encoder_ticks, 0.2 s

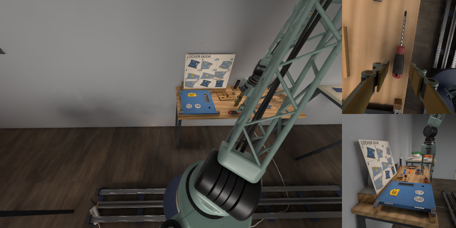R joints 62 41 115 1 24 55, 354 -613 86, 1 0 -100, -88 47 0, 54. Torso joints 149. Base. Camera 48 174 774, 56 -30 -77, -47 -88 0
2757,2518,3354,2059,2322,2671,54,149,0,0,2048

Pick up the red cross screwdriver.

2755,2519,3354,2049,2319,2681,54,149,0,0,2048
